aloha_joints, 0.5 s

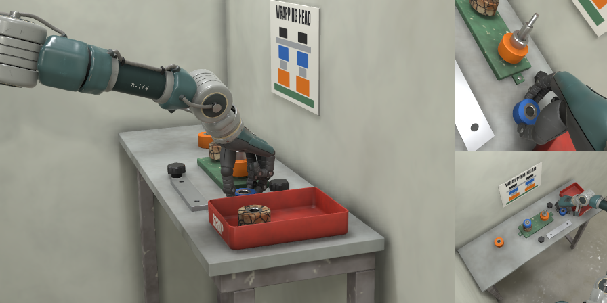R joints 59 96 -78 88 110 -38 -28, 448 -540 24, -1 0 -100, 99 17 -1, 40, tips 15 17 124, 24 71 126, 6 72 125, -10 40 66, -21 39 59. Torso joints 630. Base. Camera -349 -1557 455, 58 77 -26, 79 -61 -3
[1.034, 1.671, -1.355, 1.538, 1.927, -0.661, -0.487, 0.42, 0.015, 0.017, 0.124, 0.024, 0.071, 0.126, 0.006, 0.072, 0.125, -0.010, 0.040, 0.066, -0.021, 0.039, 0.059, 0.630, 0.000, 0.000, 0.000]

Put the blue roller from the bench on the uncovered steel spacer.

[1.080, 1.692, -1.237, 1.587, 1.841, -0.808, -0.373, 0.25, 0.016, 0.031, 0.122, 0.023, 0.065, 0.125, 0.006, 0.065, 0.123, -0.010, 0.040, 0.061, -0.020, 0.040, 0.055, 0.630, 0.000, 0.000, 0.000]
